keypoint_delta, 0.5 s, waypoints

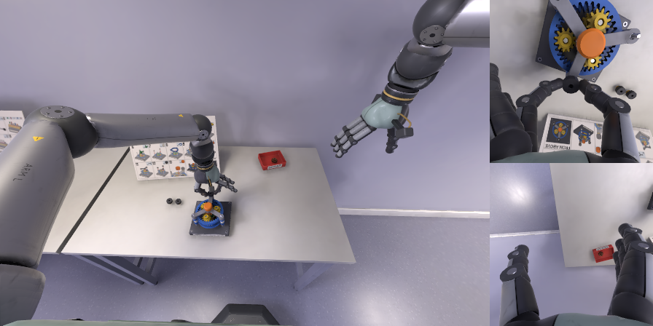R 337 348 384, 0 100 0, -100 0 2, 126, tips 0 -75 145, 23 74 147, 0 74 147, -23 74 147. L -141 626 421, -1 100 -8, -96 -3 -27, 20, tips 0 19 145, 23 -99 132, 0 -18 146, -23 -98 133. Base. Camera 745, 0 73 68, 100 0 0

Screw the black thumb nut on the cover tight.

R500500500i500500500m500500500 L500499499517502522481499480t500475488i500512508m500538478r500509506 B500500500
